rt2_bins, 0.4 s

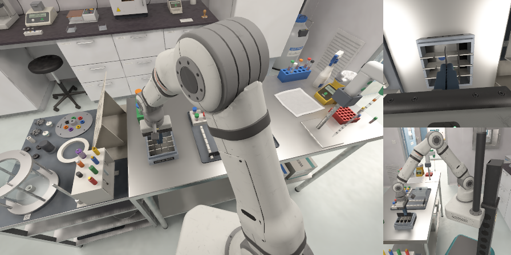R 375 392 97, -1 0 -100, -47 88 0, 1. Base. Head 13 51. Camera -2 168 699, 61 14 -78, 23 -97 0

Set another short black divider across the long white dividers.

0 128 128 124 128 128 128 255 128 128 128 128 128
